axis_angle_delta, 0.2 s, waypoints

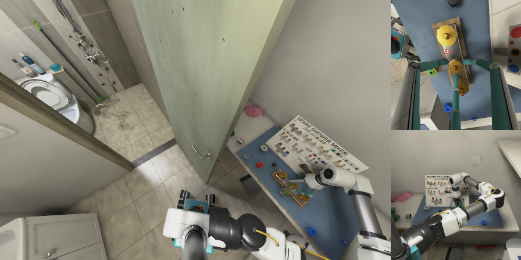R 301 -600 937, 0 0 -100, -4 -100 0, 43, tips 0 -28 200, 24 14 199, -24 14 199. Base. Camera 91 -2 1830, 50 8 -86, 15 -99 -1

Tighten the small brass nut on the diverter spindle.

position: 0.1 0.0 0.0; rotation: 0.00 0.00 1.00 41.0; gripper: 4.0; thumb: 0.0 0.3 0.0; index: -0.2 -0.1 0.0; middle: 0.2 -0.1 0.0
base: 0.0 0.0 0.0
